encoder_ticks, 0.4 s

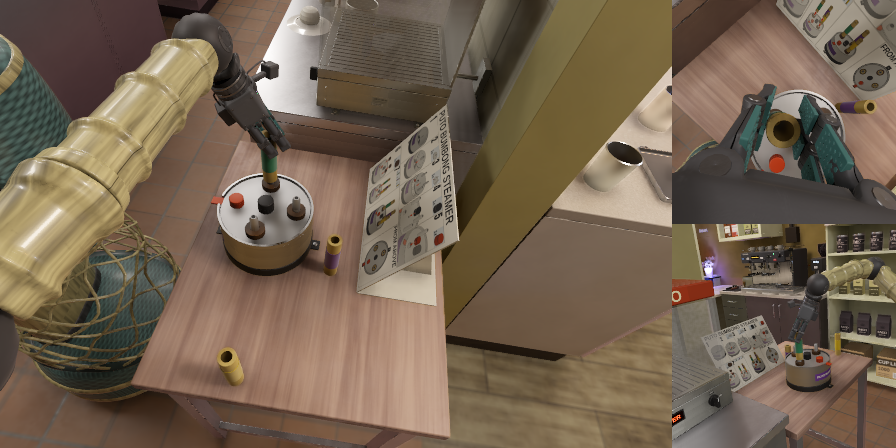R joints 125 36 82 121 98 74 63, 625 14 247, 40 17 -90, 39 -92 0, 30. Torso joints 461. Camera 710 -580 756, 7 61 -79, 100 1 10
3476,2456,2977,3422,3165,2890,2760,30,461

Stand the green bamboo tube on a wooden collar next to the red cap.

3470,2457,2970,3431,3153,2882,2768,20,461
